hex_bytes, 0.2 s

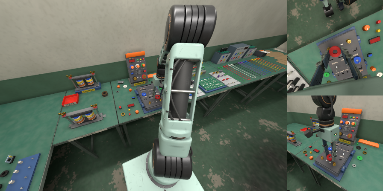R 114 555 538, -1 100 -1, -98 -1 -19, 44. Base. Camera 682, 0 72 69, 100 0 0

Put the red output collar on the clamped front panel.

8176E386A7F57FA82FC88800800800
